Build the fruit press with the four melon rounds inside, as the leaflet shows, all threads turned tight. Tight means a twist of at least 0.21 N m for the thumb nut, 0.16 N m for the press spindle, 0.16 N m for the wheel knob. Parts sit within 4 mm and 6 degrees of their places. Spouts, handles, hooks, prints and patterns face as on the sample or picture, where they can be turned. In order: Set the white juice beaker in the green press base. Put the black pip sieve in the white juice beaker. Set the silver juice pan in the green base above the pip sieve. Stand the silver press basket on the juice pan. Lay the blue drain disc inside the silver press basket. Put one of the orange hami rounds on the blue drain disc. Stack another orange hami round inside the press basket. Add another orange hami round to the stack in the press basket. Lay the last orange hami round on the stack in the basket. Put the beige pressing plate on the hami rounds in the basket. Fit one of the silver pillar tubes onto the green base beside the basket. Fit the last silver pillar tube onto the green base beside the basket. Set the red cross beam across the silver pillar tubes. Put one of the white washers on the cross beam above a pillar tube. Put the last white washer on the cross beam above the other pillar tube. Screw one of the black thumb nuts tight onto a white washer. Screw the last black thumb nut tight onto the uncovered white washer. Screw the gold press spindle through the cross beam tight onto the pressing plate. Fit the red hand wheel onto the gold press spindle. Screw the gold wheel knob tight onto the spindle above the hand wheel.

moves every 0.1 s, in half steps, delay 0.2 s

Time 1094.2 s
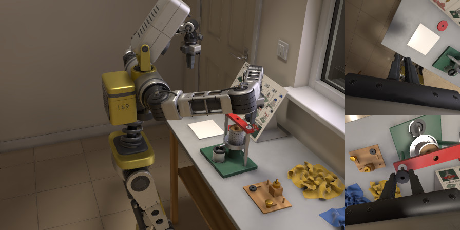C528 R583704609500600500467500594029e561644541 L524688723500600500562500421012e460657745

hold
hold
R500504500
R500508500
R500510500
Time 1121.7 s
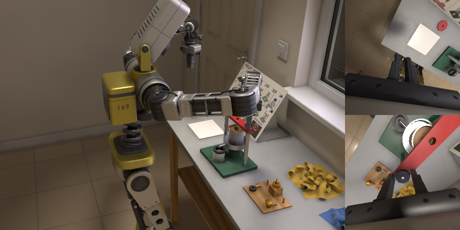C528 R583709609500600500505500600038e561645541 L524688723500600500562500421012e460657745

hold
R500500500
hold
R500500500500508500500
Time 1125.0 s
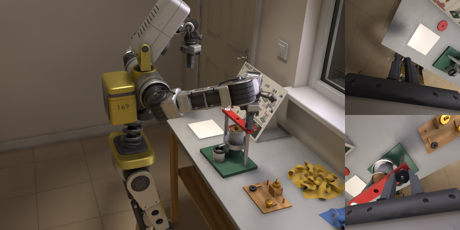C528 R583710609500600500484500401029e560636544 L524688723500600500562500421012e460657745

R497500500502570501500
R497500500502572501500
R497500500502558501500
hold
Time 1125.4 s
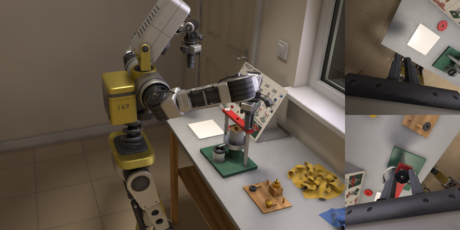C528 R583710609500600500436500423029e559634545 L524688723500600500562500421012e460657745

R497500500500510500500
hold
hold
R498500499500504500510
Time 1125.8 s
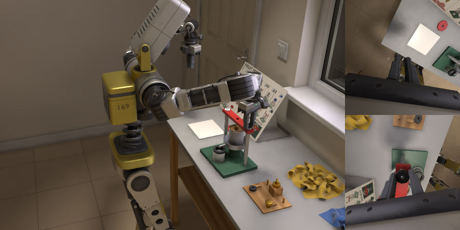C528 R583710609500600500424500436029e559633545 L524688723500600500562500421012e460657745

R498500499500504500509
R500500500500502500500
hold
hold
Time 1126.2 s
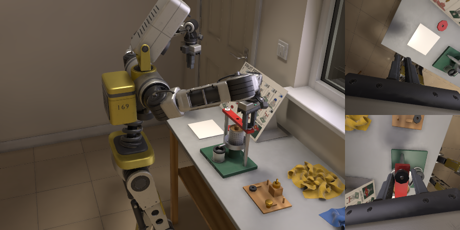C528 R583710609500600500423500437038e559633545 L524688723500600500562500421012e460657745

hold
R500480500
R500460497500494500506
R501452486500474500500
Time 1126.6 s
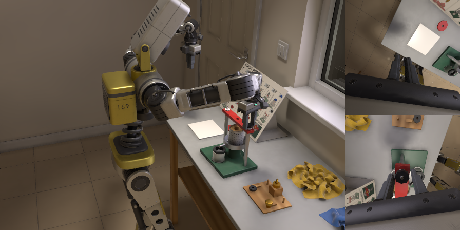C528 R583708609500600500423500437038e559633544 L524688723500600500562500421012e460657745

R501456468500454500500
R503480441500440500500
R506510416500432500500e474522427
R506534406500434500500e471532425
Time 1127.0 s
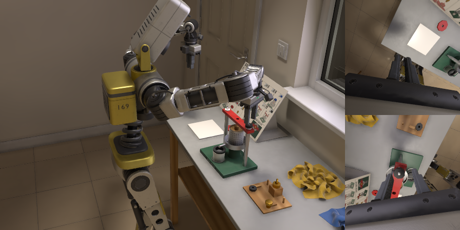C528 R584700600500600500451500413044e555632536 L524688723500600500562500421012e460657745

R507548409500438500500
R506566420500438500500
R505580432500436500500
R503590445498434499500e487556466
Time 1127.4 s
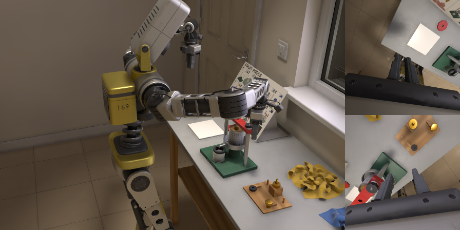C528 R585713581500600501497501400044e549641521 L524688723500600500562500421012e460657745

R502596457498434499500
R502600470500436500500
R504602478500438500500e507546500
R502600487500442500500
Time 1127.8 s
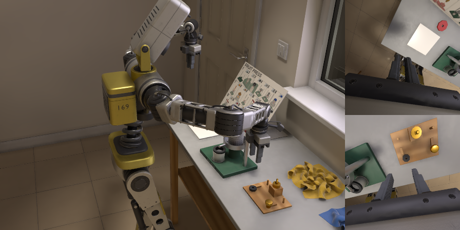C528 R586734572499600500545500411044e548652516 L524688723500600500562500421012e460657745

R501592491501448498500
R501570496500462497500
R500546500498476499500
R499524502500488500500
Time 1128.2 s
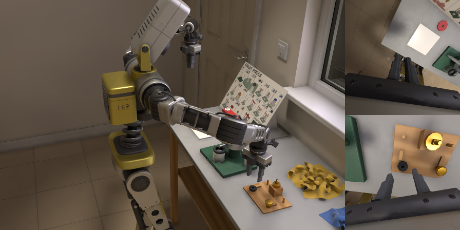C528 R586752570500600500572500431044e551660518 L524688723500600500562500421012e460657745

hold
hold
R500498500500500500500
hold
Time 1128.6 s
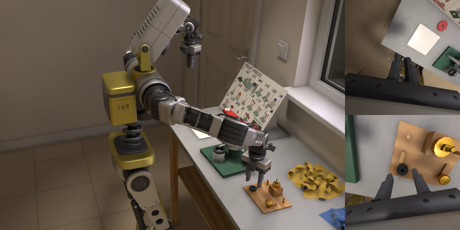C528 R586754570500600500575500434044e551661519 L524688723500600500562500421012e460657745

R500502500
R500518500500502500500
R500536500500504500500e502522504
R502540501e502528504
R502536501e506520509 Le497496500
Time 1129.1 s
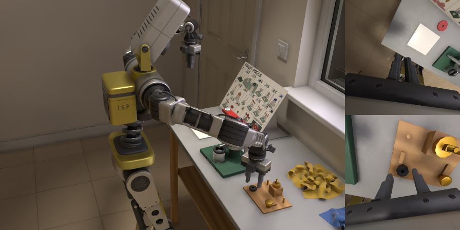C528 R586758570500600500574500433044e552664520 L524688723500600500562500421012e460657745

R500520500
R500506500
hold
R500500500500500500460
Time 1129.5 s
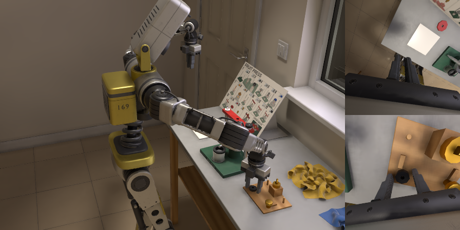C528 R586763570500600500574500432044e553666521 L524688723500600500562500421012e460657745

R500500500500500500460
R500500500500500500471
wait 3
R500478500500496500500
R500454500500488500500
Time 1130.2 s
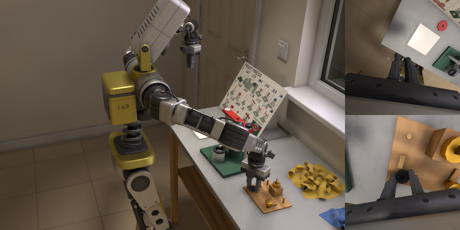C528 R586763570500600500574500432029e553666521 L524688723500600500562500421012e460657745

R500428500500466500500
R500408500500444500500
R500396503500430500500
R497392508500424500500
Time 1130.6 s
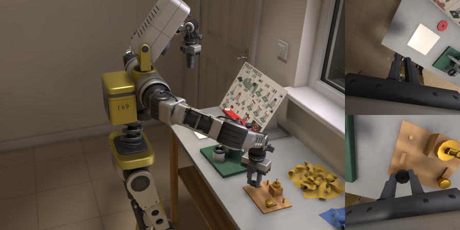C528 R586748570500600500588500453029e549661517 L524688723500600500562500421012e460657745

R495394514500420500500e489462492
R495398521499418502500
R492406531499416502500
R491416540500414500500
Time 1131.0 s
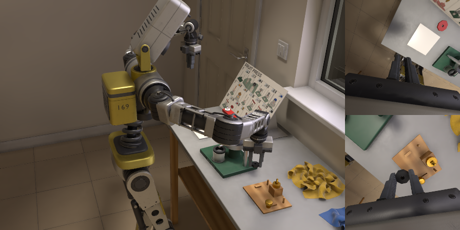C528 R585724573500600500599499511029e546653514 L524688723500600500562500421012e460657745

R491424547500414500500
R489432556500414500500
R485444566500414500500e527470541
R483452572500414500500e530468551
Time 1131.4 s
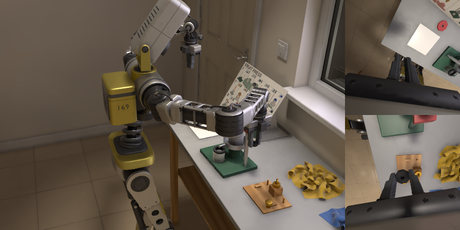C528 R583709582500600501578499563029e550648519 L524688723500600500562500421012e460657745

R482462580500416500500e533472561
R482470590500416500500
R480480596500416500500
R476488601500416500500
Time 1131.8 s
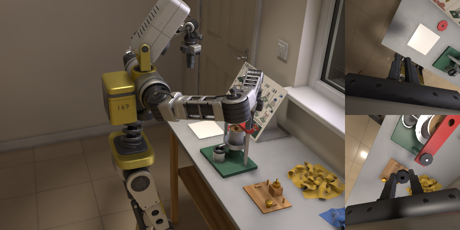C528 R579699599500600500523500597029e557642532 L524688723500600500562500421012e460657745

R476498606501420498500
R476504606501426498500e524498594
R476508606500428500500e518498599
R476510606500430500500e510502599
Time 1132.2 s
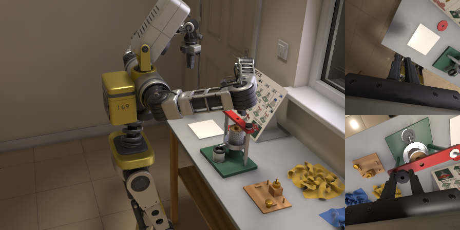C528 R574697621500600500462500592029e563640553 L524688723500600500562500421012e460657745

R478512602503432500500
R479510594503436500500
R484506570500452500500
R491504547500468500500
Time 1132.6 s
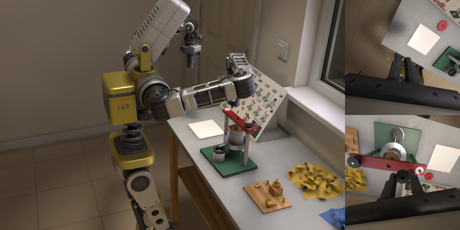C528 R568699644500600500420500561029e565642574 L524688723500600500562500421012e460657745

R495502524501484498500
hold
hold
hold
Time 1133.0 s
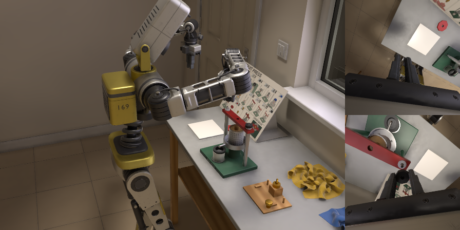C528 R566700653500600500410500543029e564643581 L524688723500600500562500421012e460657745

R497510493
R494520488
R494524488
R496520492
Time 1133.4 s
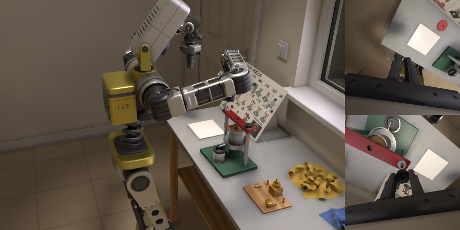C528 R566701652500600500410500543029e564644579 L524688723500600500562500421012e460657745

R498512496
hold
hold
hold
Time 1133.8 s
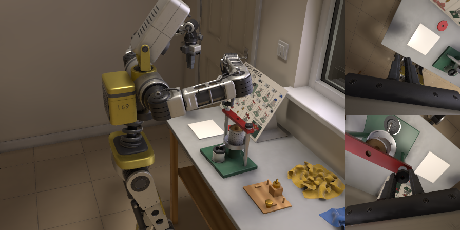C528 R565705651500600500410500543029e565645578 L524688723500600500562500421012e460657745

R498504499
R498508499
R500510500
R500510500
R500512500
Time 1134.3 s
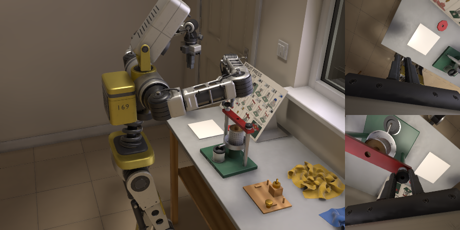C528 R565706650500600500410500543029e565646578 L524688723500600500562500421012e460657745

R500512500
R500508500
hold
hold
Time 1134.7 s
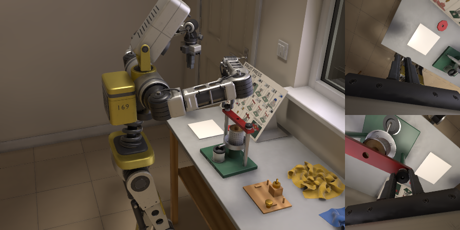C528 R565708651501600500410500543029e565647578 L524688723500600500562500421012e460657745

R498502499499542502500
R498502499500586500500e497488500
R498502499502602501500
R498502499500604503500
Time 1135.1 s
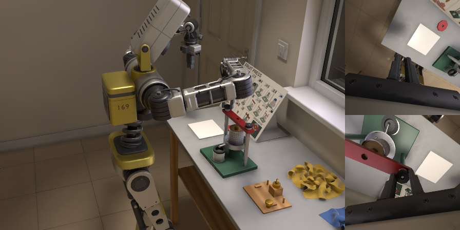C528 R565708651501600500421500562029e565646579 L524688723500600500562500421012e460657745

R500502497502604501500
R500502497502602501500e497486500
R500502497502602501500
R500502497502604501500
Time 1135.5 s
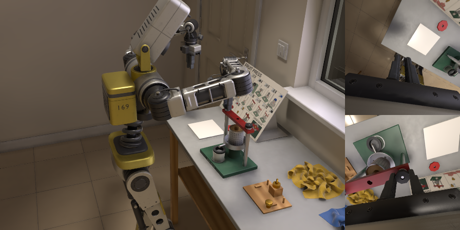C528 R565709651501600500488500599029e564644579 L524688723500600500562500421012e460657745

R500502497502604501500
R500502497502604501500e496484499
R500502497502604501500
R500502497502604501500
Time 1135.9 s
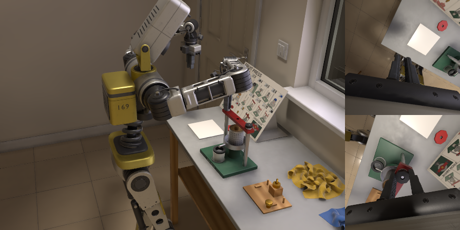C528 R565709651500600500561500579029e563641580 L524688723500600500562500421012e460657745

R500502497500602500500
R500502497500602500500e493480503
R500502497500604500500
R500502497500604500500
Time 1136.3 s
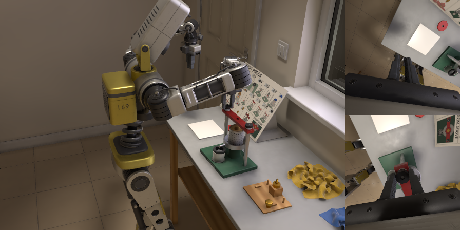C528 R565709651500600500599500513029e562637580 L524688723500600500562500421012e460657745

R498502496502604501500
R498502496502602501500e489478505
R498502496500602500500
R498502496500604500500
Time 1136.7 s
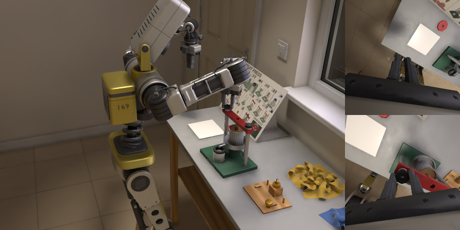C528 R565709651500600500579500439029e560633582 L524688723500600500562500421012e460657745

R498502496502604501500
R497502498502602501500
R497502498502602501500
R497502498502604501500
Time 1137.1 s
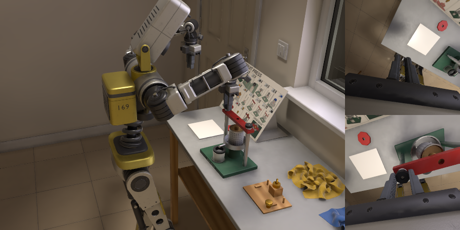C528 R565709651501600500513500401029e558628583 L524688723500600500562500421012e460657745

R497502498502604501500e482472512
R498502499502602501500
R498502499502602501500
R498502499502596501510
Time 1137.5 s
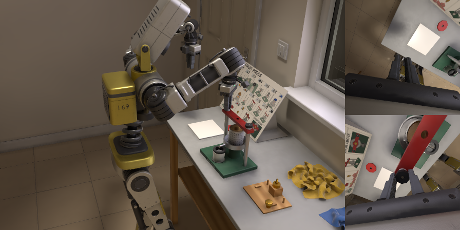C528 R565709651500600500439500420029e554623586 L524688723500600500562500421012e460657745

R498502499502560501509
R500500500503514500500
R500498500500460500500
R500498500500416500500
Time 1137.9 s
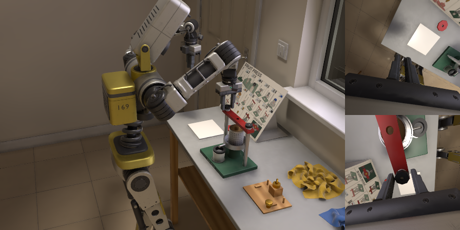C528 R565709650500600501407500463038e551620588 L524688723500600500562500421012e460657745

R502500501500398500500
R500500500500396500500
R500500500501396498500
R500500500501396498500
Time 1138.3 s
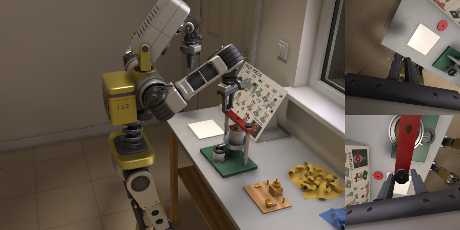C528 R565709650500600500453500412038e556625585 L524688723500600500562500421012e460657745

R500500500498396499500
R500500500498396499500
R500500500500394500500e510518493
R500500500500394500500
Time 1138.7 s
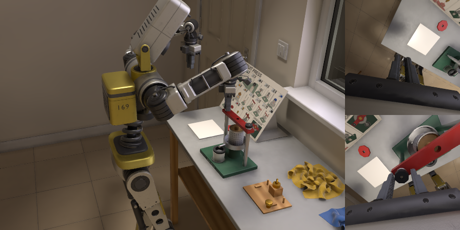C528 R565709650500600500520500402038e559631582 L524688723500600500562500421012e460657745

R500500500500396500500
R502500501500396500500
R500500500500396500500
R500500500500396500500
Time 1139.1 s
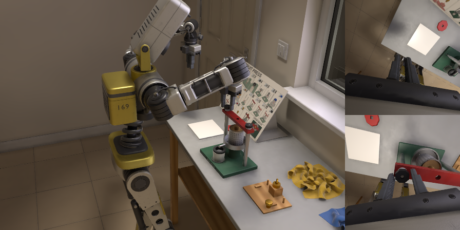C528 R565709651500600500589500455038e561635581 L524688723500600500562500421012e460657745

R500500500501396498500e505512496
R500500500501396498500
R500500500500396500500
R500502500498396499500
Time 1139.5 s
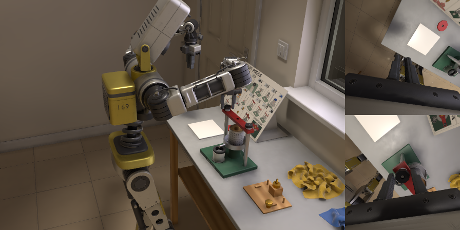C528 R565709650500600501597499522038e563639579 L524688723500600500562500421012e460657745

R500500500498394499500
R500500500500394500500
R500500500500396500500e502508497
R500500500500396500500
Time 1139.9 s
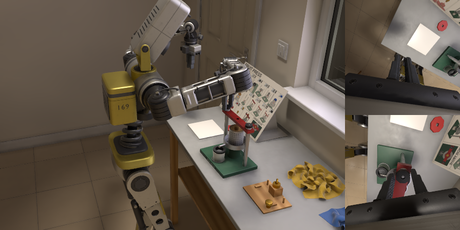C528 R565709651500600500552500585038e564643579 L524688723500600500562500421012e460657745

R500500500500396500500
R500500500500396500500
R500500500498396499500
R500500500498396499500
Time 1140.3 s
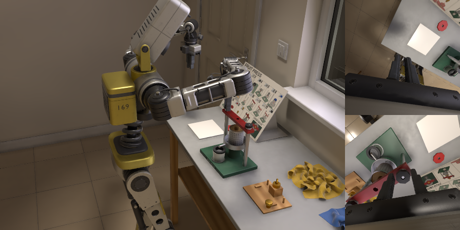C528 R565709650500600501466499594038e565645578 L524688723500600500562500421012e460657745

R500500500500396500500e501506498
R500500500500402500500
R500500500500438500500
hold
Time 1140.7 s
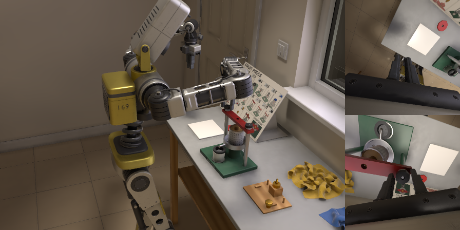C528 R565709650500600500410500544038e565647578 L524688723500600500562500421012e460657745

hold
R500500500500500500500
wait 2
R500500500500490500500
R500500500500480500462
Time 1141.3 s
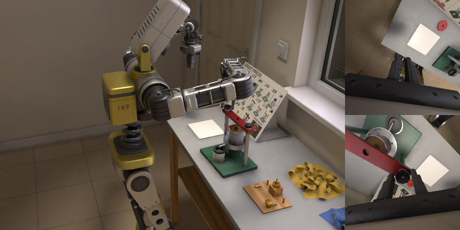C528 R565709650500600500406500535038e565648578 L524688723500600500562500421012e460657745

R498500499500484500500
hold
hold
R500500500500506500500
